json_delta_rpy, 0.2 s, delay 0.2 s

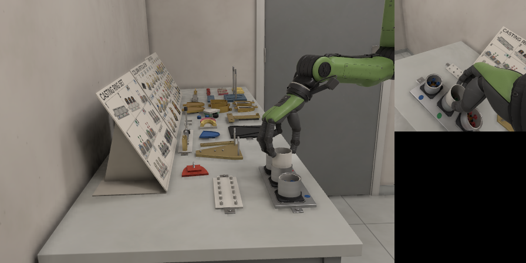R 465 -149 98, 2 12 -99, 99 -17 0, 42, tips 15 17 124, 24 74 126, 6 74 125, -10 42 57. Base. Camera 985 543 406, -37 -88 -28, -91 40 -4

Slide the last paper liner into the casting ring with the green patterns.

{"arm": {"position": {"x": 0.1, "y": -0.1, "z": -11.6}, "grip": 0.28}}
